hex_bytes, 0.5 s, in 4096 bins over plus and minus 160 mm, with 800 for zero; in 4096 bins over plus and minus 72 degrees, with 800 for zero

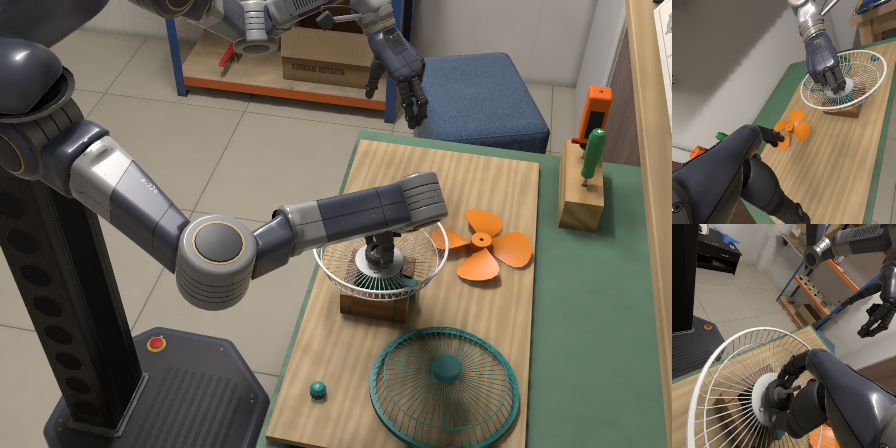R 72 928 907, 0 100 0, -24 0 97, 39, tips 14 19 124, 24 74 125, 6 74 125, -9 40 63, -21 39 57. L 102 834 1181, -1 100 -1, -66 0 75, 96, tips 15 12 123, 24 -106 124, 7 -106 125, -10 -40 66, -21 -39 60. Base. Camera 1052, 0 69 72, 100 0 0

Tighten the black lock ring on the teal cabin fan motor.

8038018088017F6CF2BEE7EA72687181185C82580585B82E8017FF7CA7FA8087DC80A7FF7FB800800800000800800800800800800800800800800800800800800800800800800
